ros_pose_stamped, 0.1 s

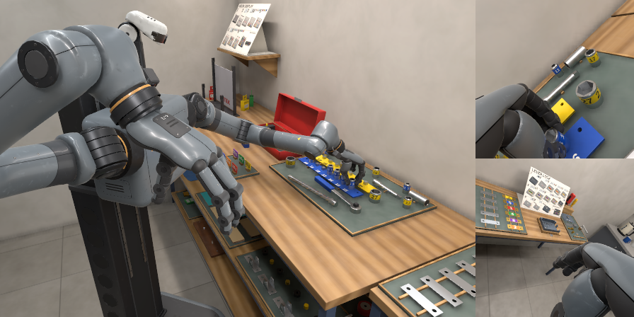R 422 -399 1198, 0 0 -100, 100 0 0, 96, tips 17 -13 122, 29 106 123, 6 107 125, -18 107 121. L 618 395 850, 6 1 -100, -84 -53 -5, 12, tips 15 -33 122, 25 -61 125, 6 -63 124, -14 -43 56. Base. Camera 621 -751 1453, -33 85 -42, 94 35 -2
right_pose: {position: {x: 0.4216, y: -0.3986, z: 1.1983}, orientation: {x: 0.709, y: 0.706, z: -0.001, w: 0.000}}
right_gripper: {position: 0.0960}
right_thumb: {thumb_x: 0.0168, thumb_y: -0.0127, thumb_z: 0.1219}
right_index: {index_x: 0.0291, index_y: 0.1060, index_z: 0.1235}
right_middle: {middle_x: 0.0056, middle_y: 0.1070, middle_z: 0.1246}
right_ring: {ring_x: -0.0180, ring_y: 0.1068, ring_z: 0.1211}
left_pose: {position: {x: 0.6183, y: 0.3952, z: 0.8503}, orientation: {x: -0.876, y: 0.482, z: -0.023, w: 0.018}}
left_gripper: {position: 0.0125}
left_thumb: {thumb_x: 0.0149, thumb_y: -0.0330, thumb_z: 0.1223}
left_index: {index_x: 0.0247, index_y: -0.0608, index_z: 0.1249}
left_middle: {middle_x: 0.0056, middle_y: -0.0631, middle_z: 0.1239}
left_ring: {ring_x: -0.0136, ring_y: -0.0431, ring_z: 0.0561}
base: {forward: 0.0000, left: 0.0000, turn_left: 0.000}

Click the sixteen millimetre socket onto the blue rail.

right_pose: {position: {x: 0.4229, y: -0.3984, z: 1.1983}, orientation: {x: 0.709, y: 0.706, z: -0.002, w: 0.000}}
left_pose: {position: {x: 0.6182, y: 0.3951, z: 0.8452}, orientation: {x: -0.875, y: 0.483, z: -0.021, w: 0.014}}
left_gripper: {position: 0.0118}
left_thumb: {thumb_x: 0.0149, thumb_y: -0.0323, thumb_z: 0.1223}
left_index: {index_x: 0.0247, index_y: -0.0623, index_z: 0.1249}
left_middle: {middle_x: 0.0056, middle_y: -0.0637, middle_z: 0.1235}
left_ring: {ring_x: -0.0134, ring_y: -0.0427, ring_z: 0.0565}
